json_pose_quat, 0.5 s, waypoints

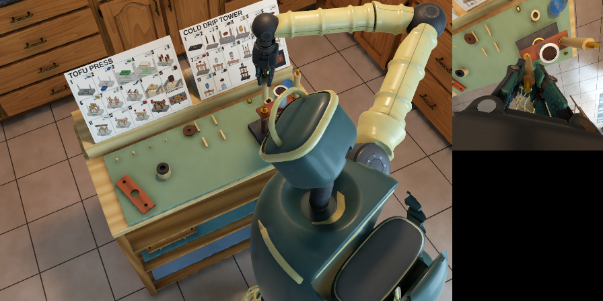R 561 -391 355, -1 1 -100, -84 -54 1, 20. Base. Camera -193 465 1627, 42 -36 -83, -71 -70 -6
{"arm": {"position": [0.561, -0.391, 0.355], "rotation": [0.000, 0.878, -0.478, -0.006], "gripper": 0.020}, "base": [0.000, 0.000, 0.000]}

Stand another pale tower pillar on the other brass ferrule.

{"arm": {"position": [0.557, -0.385, 0.328], "rotation": [0.001, 0.880, -0.474, -0.005], "gripper": 0.010}}
